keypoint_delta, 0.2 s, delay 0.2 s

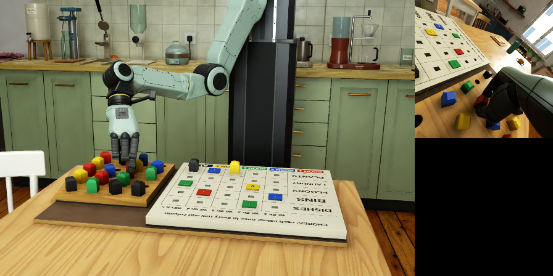R -206 393 1239, 0 100 -1, 22 -1 -98, 8, tips 19 36 148, 21 75 150, 8 52 83, -13 48 74. Camera 463, 0 25 97, 100 -1 0

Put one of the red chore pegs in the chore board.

R545451505503500492497501508t501514496i502486496m500500495r500501496
